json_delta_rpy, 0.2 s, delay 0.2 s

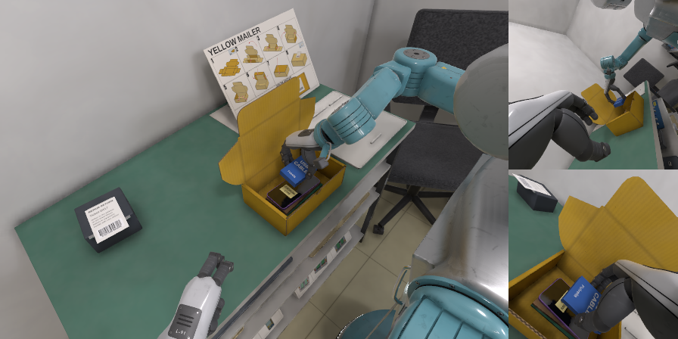R 494 -8 914, 1 0 -100, 100 -3 1, 49, tips 16 14 124, 21 78 126, 4 78 125. L 384 332 970, 32 -55 -77, -39 66 -64, 46, tips 15 -16 125, 22 -77 125, 4 -77 125. Base. Camera 179 416 1471, 52 -45 -73, -70 -71 -6

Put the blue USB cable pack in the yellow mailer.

{"right": {"position": {"x": 1.8, "y": 0.2, "z": -20.6}, "grip": 0.36}}
